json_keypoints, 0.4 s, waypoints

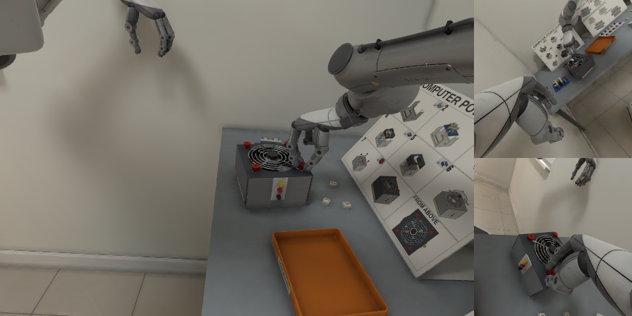R 539 -219 108, 2 4 -100, 14 99 4, 9, tips 16 38 134, 26 62 135, 6 64 135, -11 46 61. L 502 257 270, 0 0 -100, -56 83 0, 49, tips 13 -18 134, 25 -84 135, 6 -84 135, -11 -84 131. Base. Camera -1 -447 438, 69 52 -50, 63 -77 7
{"right": {"points": [537.2, -223.5, 228.0, 537.3, -233.5, 107.5, 541.5, -204.7, 108.6], "thumb": [16.5, 37.7, 133.5], "index": [26.0, 62.3, 135.3], "middle": [6.1, 63.6, 134.8], "ring": [-10.7, 45.9, 60.6]}, "left": {"points": [501.8, 257.5, 390.0, 482.5, 285.7, 269.9, 521.2, 228.3, 270.2], "thumb": [13.3, -18.5, 134.0], "index": [24.8, -83.9, 135.5], "middle": [6.4, -83.8, 135.2], "ring": [-11.3, -84.4, 131.3]}, "base": [0.0, 0.0, 0.000]}

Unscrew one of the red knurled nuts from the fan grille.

{"right": {"points": [543.4, -221.8, 228.7, 546.4, -224.9, 108.4, 533.8, -209.5, 109.3], "thumb": [14.5, 45.0, 131.3], "index": [24.8, 57.6, 133.1], "middle": [6.1, 60.3, 133.6]}, "left": {"points": [502.4, 256.8, 390.0, 482.9, 285.0, 269.9, 521.7, 227.4, 270.2], "thumb": [13.1, -18.2, 134.0], "index": [24.7, -83.9, 135.2], "middle": [6.8, -83.8, 135.3], "ring": [-11.3, -83.9, 131.3]}, "base": [0.1, -0.1, 0.000]}
